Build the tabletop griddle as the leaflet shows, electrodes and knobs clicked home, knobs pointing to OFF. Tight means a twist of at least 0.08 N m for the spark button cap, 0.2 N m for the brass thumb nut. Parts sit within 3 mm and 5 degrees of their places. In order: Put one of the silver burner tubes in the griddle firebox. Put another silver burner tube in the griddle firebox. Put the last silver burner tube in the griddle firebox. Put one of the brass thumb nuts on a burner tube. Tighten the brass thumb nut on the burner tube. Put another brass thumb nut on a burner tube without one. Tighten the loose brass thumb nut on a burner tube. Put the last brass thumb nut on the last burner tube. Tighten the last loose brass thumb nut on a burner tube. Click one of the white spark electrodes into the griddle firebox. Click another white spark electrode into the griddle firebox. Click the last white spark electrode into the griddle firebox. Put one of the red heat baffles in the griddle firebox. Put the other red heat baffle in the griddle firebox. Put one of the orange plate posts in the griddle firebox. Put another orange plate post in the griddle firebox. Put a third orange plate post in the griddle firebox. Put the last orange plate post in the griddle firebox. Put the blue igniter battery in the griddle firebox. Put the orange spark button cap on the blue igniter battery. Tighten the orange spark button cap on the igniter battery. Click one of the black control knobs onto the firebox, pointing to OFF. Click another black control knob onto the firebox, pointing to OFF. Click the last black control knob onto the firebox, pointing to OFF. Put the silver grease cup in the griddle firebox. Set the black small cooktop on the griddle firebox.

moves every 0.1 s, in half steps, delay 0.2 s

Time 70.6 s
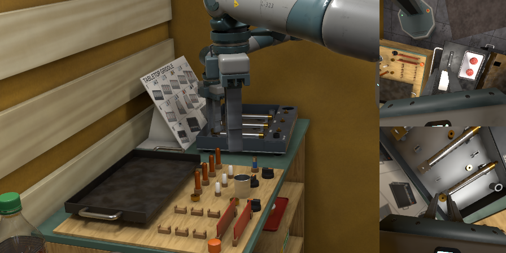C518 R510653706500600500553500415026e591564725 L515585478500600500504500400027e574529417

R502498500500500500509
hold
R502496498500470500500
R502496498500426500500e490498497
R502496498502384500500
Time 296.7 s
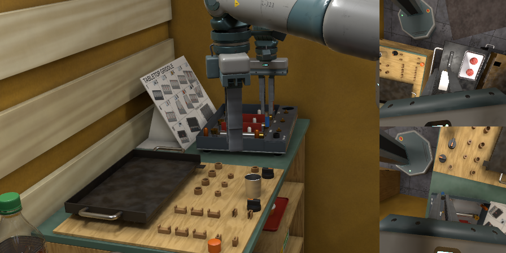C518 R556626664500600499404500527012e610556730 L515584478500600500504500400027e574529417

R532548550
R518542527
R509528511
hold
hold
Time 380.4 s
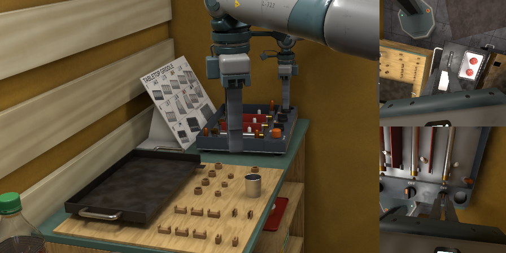C518 R581647743500600501527499596011e655540727 L515585477500600500504500400027e573528418

hold
hold
hold
hold
R500496496
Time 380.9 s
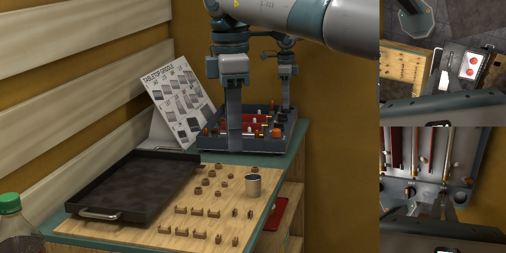C518 R581647743500600500527500596011e655540727 L515585478500600500504500400027e574529418

R500492496
hold
hold
hold
R502496496
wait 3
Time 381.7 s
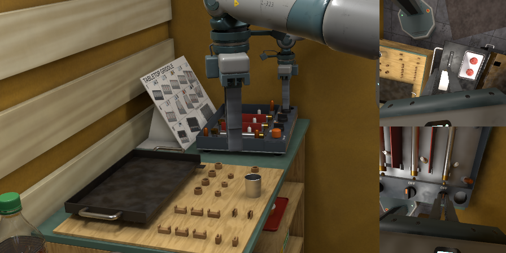C518 R581647743500600500527500596011e655540727 L515585478500600499504499400027e574529418

R502498498
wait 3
R502498498500500500515
hold
hold
R502488498
R502472498
R499454486
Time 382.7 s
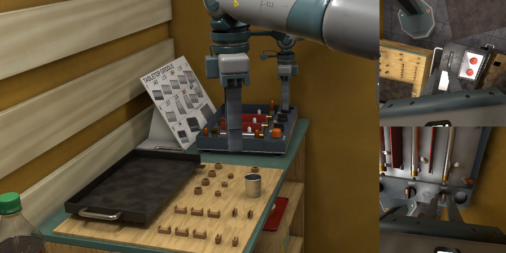C518 R581647743500600500527500596026e655540727 L515585478500600499504499400027e574529418

R491438469
R480438431500498500500
R467450392500496500500e492500503
R456470359500490500500e471508508
R449484340500486500536e453522516
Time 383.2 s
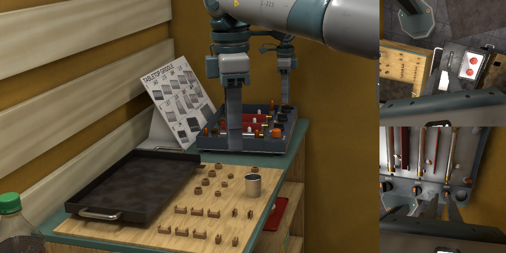C518 R579638737500600500527500596026e657538726 L515584478500600499504499400027e574529418

R446492334500480500500
R446496332498474500500
R446498332498470500500
R446498330498468500500
R446498330498468500500
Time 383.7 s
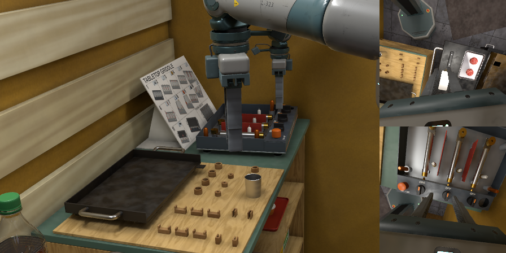C518 R568635706500600501515499599062e644543730 L515585478500600499504499400027e574528418

R444498330498468500500
R446498330498466500500
R448498330498466500500
R452498329500466500500
R454498327500466500500e297578442
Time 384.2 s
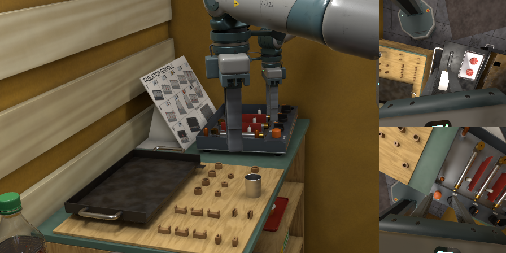C518 R557635673500600500492500600062e613556730 L515585478500600499504499400027e574528418

R454498327500466500500
R454496327498466500500
R456496327498468500500
R456498327498468500500
R458500329500472502500e332542357
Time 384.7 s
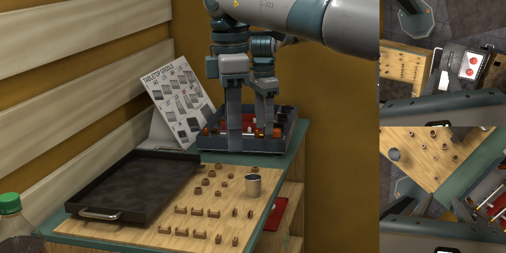C518 R547635642500600501472500596062e581568720 L515585478500600499504499400027e574529418

R458504331500476502500e349536350
R461510343500482502500e374530352
R464518358498488500500
R471528386498492500500
R479538415
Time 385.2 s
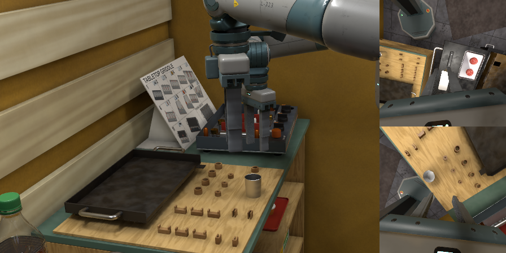C518 R537636606500600501454499589062e543578686 L515585477500600500504500400027e574528417

R488540447
R494536472
R499524490
R502514498
hold
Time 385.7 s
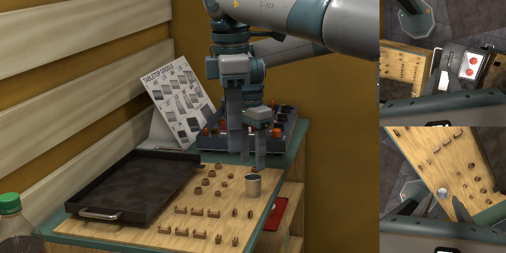C518 R533642591500600501451500587062e538583675 L515585477500600500504500400027e574528417

hold
hold
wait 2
R502498504
R502498506
hold
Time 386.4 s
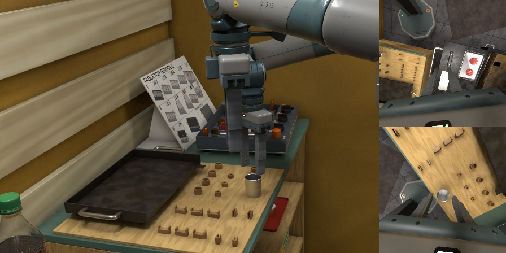C518 R533644591500600500451500587062e538585675 L515585477500600500504500400027e574528417

hold
hold
R502500502
R502508502
R504520502
R504536502
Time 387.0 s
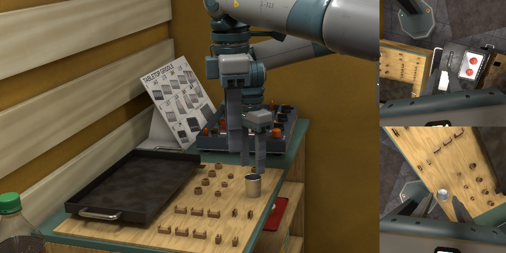C518 R533645591500600500451500587062e538585676 L515585477500600500504500400027e574528417

R504546502
R504542502
R502532502
R502518502
hold
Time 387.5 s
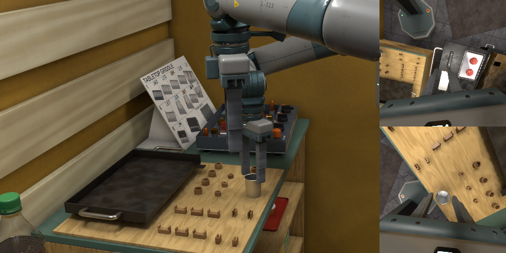C518 R534652592500600500451500587062e540589676 L515585477500600500504500400027e574528417

hold
hold
hold
R502498502500500500460
R502498502500500500460
R502498502500500500460
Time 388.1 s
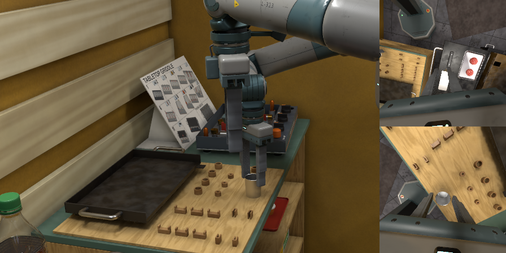C518 R534654592500600500451500587062e540590676 L515585477500600500504500400027e574528417

R502498502500500500490
R502492500500500500490
R502478500500500500490
R502452500
R502420502
R505392518e485434515
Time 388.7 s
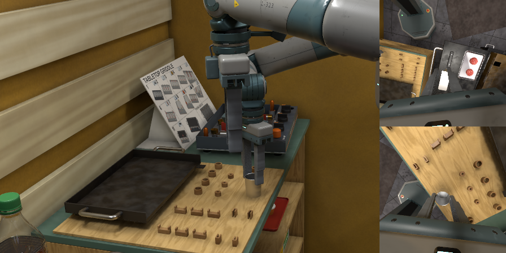C518 R534652592500600500451500587045e540589676 L515585477500600500504500400027e574528417

R512372545e497418538
R523378582500498500500e524416574
R534402620500496500500e559428612
R542436649500492500500e595442637
R548464667502488498500
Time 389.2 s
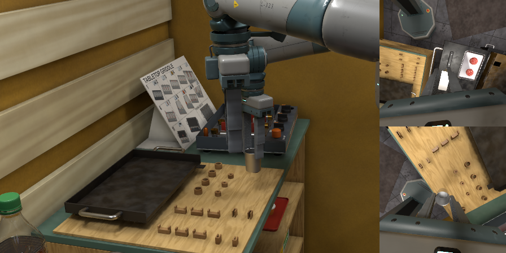C518 R535631599499600500451500587045e542574685 L515585477500600500504500400027e574528417

R548482675502482498500
R548492675502478498500
R548498675502474500500
R548498673502472500500
R548498673502470500500
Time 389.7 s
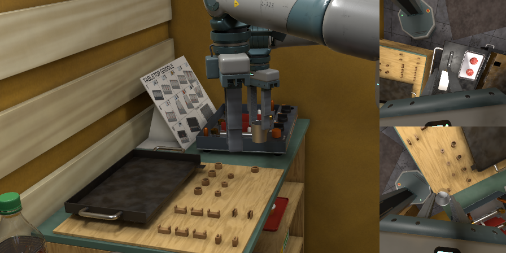C518 R544625631500600500442500581045e572566715 L515585478500600500504500400027e574529417

R550498673502470500500
R552498672500470500500
R554498672500470500500
R556496670502468500500
R558496670502468500500e673438504
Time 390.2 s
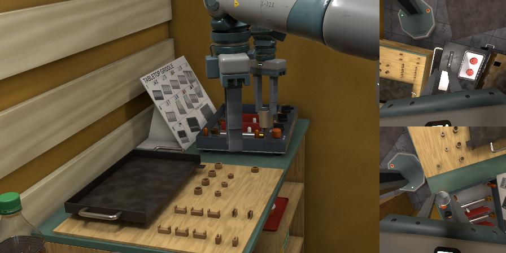C518 R554625666500600499427501568045e614555731 L515585478500600500504500400027e574529417

R560496668502468502500e658448491
R560498668502470502500e645454484
R562498668502470500500e623462480
R564498667502470500500e605470477
R562496670502470500500
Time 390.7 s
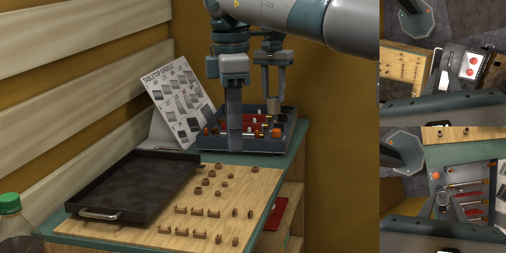C518 R565625699500600499414500551045e646543729 L515585478500600500504500400027e574529418

R560498668502472500500
R560502668502474500500
R560508666502478500500e533496489
R557518658502484500500e520504494
R550534640502488500500e506512500
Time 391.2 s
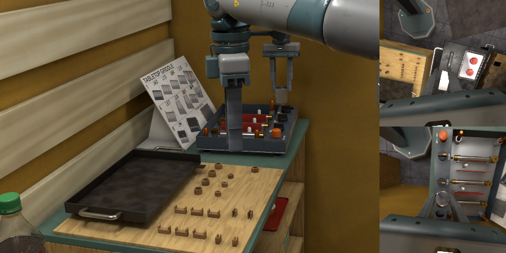C518 R577625733500600499406500534045e660539725 L515585478500600500504500400027e574529418

R541550613
R528560578
R516558545
R508548519
R502532506
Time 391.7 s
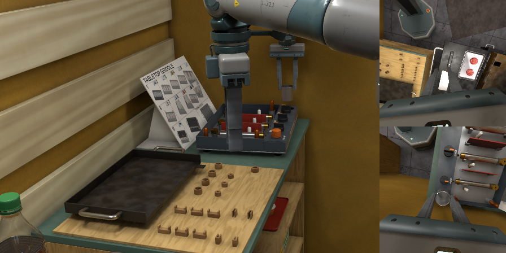C518 R585634758500600499404500527045e660541726 L515585478500600500504500400027e574529418

hold
hold
hold
hold
hold
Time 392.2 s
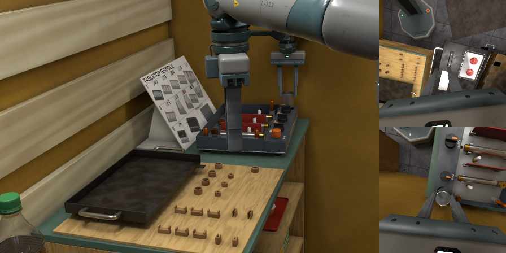C518 R586639759500600500404500527045e658542726 L515585478500600499504499400027e574529418

hold
R502496496
R502496494
hold
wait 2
R502498498
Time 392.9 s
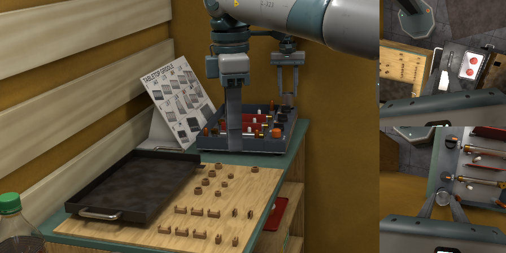C518 R585639759500600500404500527045e658542726 L515585478500600499504499400027e574529418

R502502498
R502506498
R502510498
R502512500
R502512500
R502512498
R502514498
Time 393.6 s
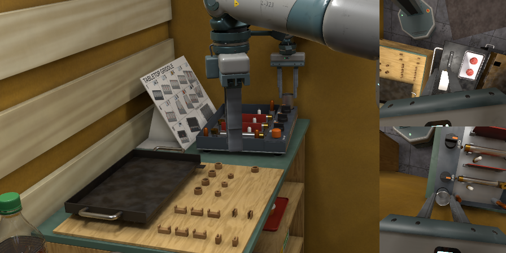C518 R585641759500600500404500527045e657542726 L515585478500600499504499400027e574529418

R502514498
R502514498
R502512498
R502512498
R502512498
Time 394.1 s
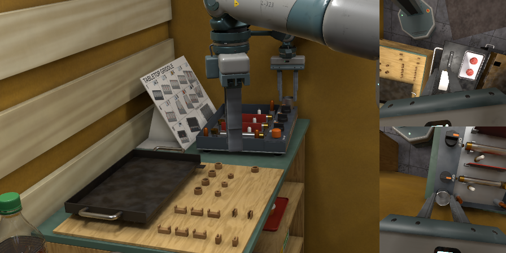C518 R585644759500600500404500527045e656543727 L515585478500600499504499400027e574529418

R502512498
R502512498e496510502
R502512498
R502512498
R504512498
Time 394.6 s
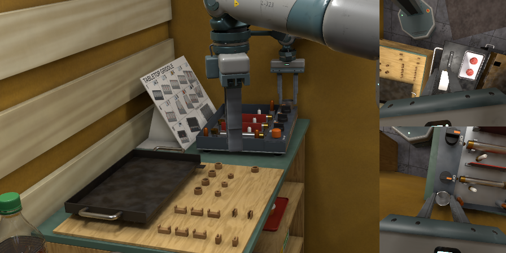C518 R585647759500600500404500527045e656544727 L515585478500600500504500400027e574529418

R502512498
R502512498
R502512498
R502508500
hold
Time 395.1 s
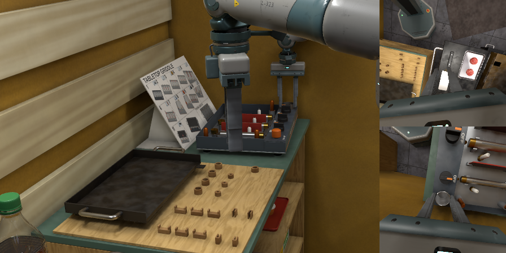C518 R585650759500600500404500527045e655545727 L515585478500600499504499400027e574529418

hold
hold
R502500498500500500517
hold
hold
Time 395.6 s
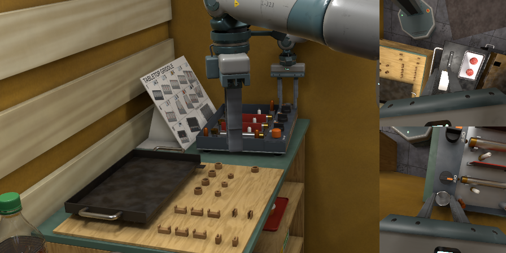C518 R586651759500600500404500527045e654545727 L515585478500600500504500400027e574529418

hold
R502490500
R502480500
R502456498
R500426496
R488400481e523486492
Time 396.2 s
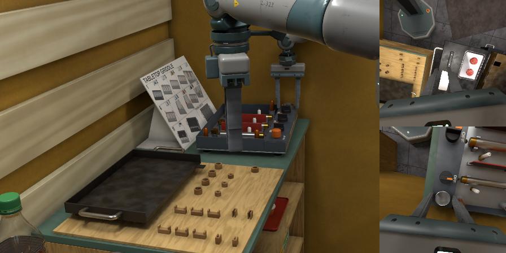C518 R585650759500600500404500527062e655544727 L515585478500600499504499400027e574529418

R470382456
R444390428
R422410402
R406440383500500500500
R397466374e429520520
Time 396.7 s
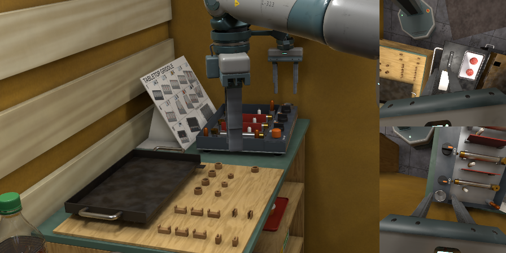C518 R580631752500600500404500527062e657541726 L515584478500600499504499400027e574528418

R393484368e413530521
R391492368
R393496366
R393498366
R393498366
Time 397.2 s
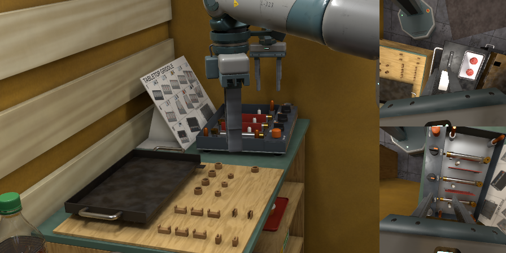C518 R559625728500600500404500527062e641546730 L515585478500600499504499400027e574529418

R393498366
R393496366
R393498366
R393498366
R393498368e340542461
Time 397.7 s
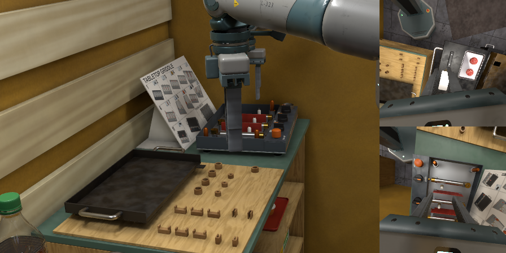C518 R537625701500600500404500527062e613555730 L515585478500600499504499400027e574529418

R399496374e350536454
R408496385e361528449
R420496400e384522451
R435498417
R451498438
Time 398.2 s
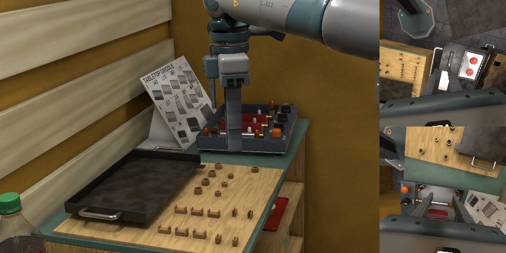C518 R516625677500600500404500527062e585562722 L515585478500600499504499400027e574529418

R466498457
R480498474
hold
hold
hold
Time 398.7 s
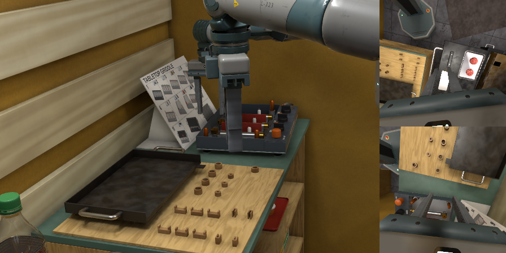C518 R507625666500600500404500527062e575564717 L515585478500600500504500400027e574528417

hold
hold
hold
hold
R504498502
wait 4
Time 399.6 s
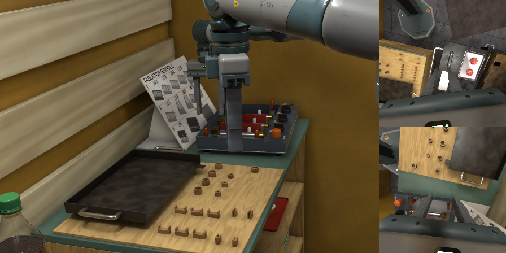C518 R507625666500600500404500527062e575564717 L515585478500600500504500400027e574528417

B501500496
B505502483
B509503465
B513505449
B516505440
B518505436
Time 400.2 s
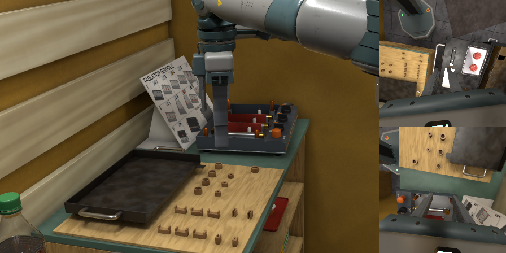C518 R512625675500600500406500534062e581564720 L507585486500600500497500400027e565528421

B517505438
B514505447
B509503462
B505501480
R504496496
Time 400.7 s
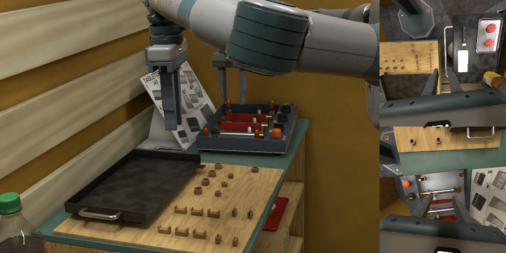C518 R529625699500600500415500553062e607564728 L484585515500600499476499403027e527528439

hold
hold
hold
hold
hold
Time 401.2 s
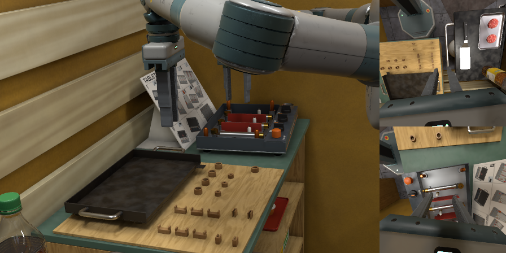C518 R532625700500600500416500555062e612564729 L483585518500600500474500404027e522528443

hold
R493498491500500500460 L496506502
R480500482500502502460 L484514505
R455504466502510504460 L465532515502500500500
R430508452505520508488 L446548524506500500500
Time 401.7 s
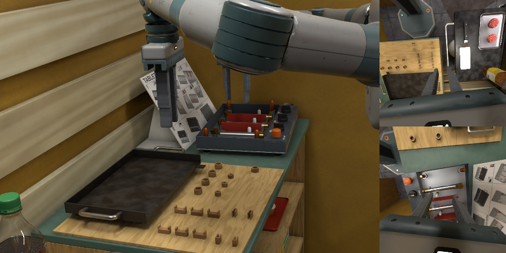C518 R531625700500600500416500555033e610564729 L482585519500600500474500403027e521529444

R406510435511540511500 L427566536512502501500
R392510427517560517500 L411580543520502502500
R387508423524574520500 L402588550526504504500e465550535
R388508425528582522500 L396594553530504504500
R392506427532586521500 L394596555532504503500
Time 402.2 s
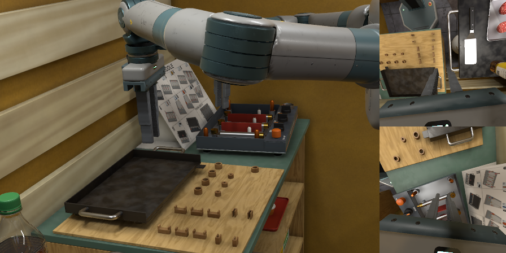C518 R513627688494599509436489576021e592568722 L468598526501600508473508404027e515536449

R394508428534586517500e343502396 L392596555532504503500
R396508426535586513500e336476377 L392598555532502503500
R398510428537586509500e332448357 L396600555532502503500
R404514428536584503500e338440337 L406600550530502504500
R408520431534578501500e349446318 L415598545526502504500
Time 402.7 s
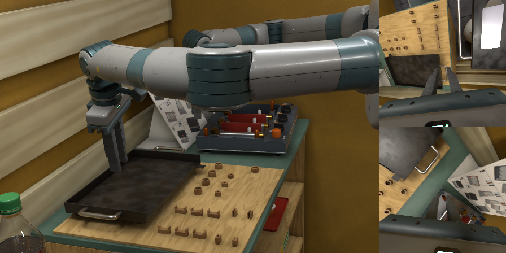C518 R491630674498594534489466593021e561567702 L446618537501596529470528409027e508549458

R414528435528564500500e373466314 L429594538520502504500
R421542440522548500500e399500320 L442590531514502505500
R440554453514530501500 L460582523510500503500
R461562467506516502500 L473572516
R481556484502506502500 L487554511
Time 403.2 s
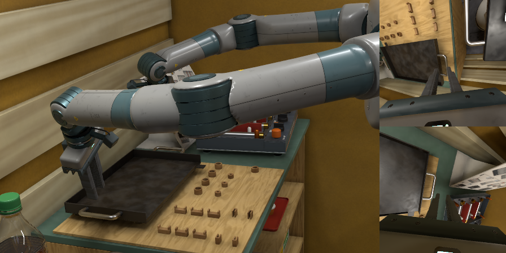C518 R473637661517586549527448581021e536561668 L432637544501591542469540414027e503563470

R494544495 L496538506
R500528500 L500520504
hold
hold
hold
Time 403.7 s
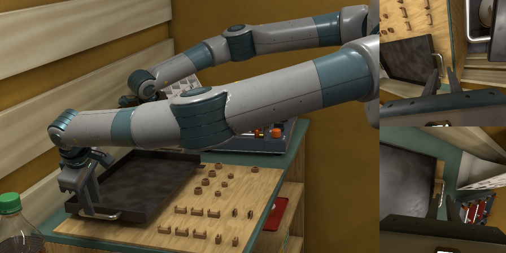C518 R470645659518585549529448580021e534567660 L430645546500590543469541414027e502568473

hold
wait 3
R506498504
hold
hold
hold
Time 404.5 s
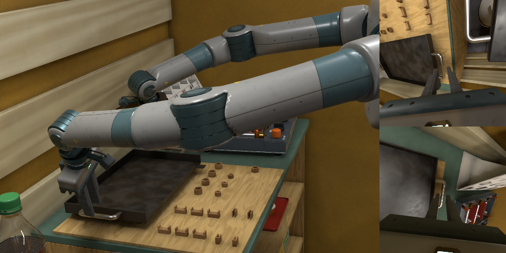C518 R470646659518585549529448580021e534567661 L430645545500590543469541414027e502568473

hold
R505506508 L503506508
R507518513 L503518514
R510536523 L504536524
R512546529 L504546528
R512544527 L504544526
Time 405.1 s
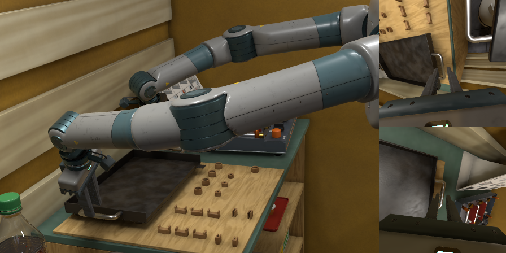C518 R471648661518585549529448580021e534568662 L430648547500590543469541414027e502570475

R510532521 L503534518500500502500
R507516513 L503518510
hold
hold
hold
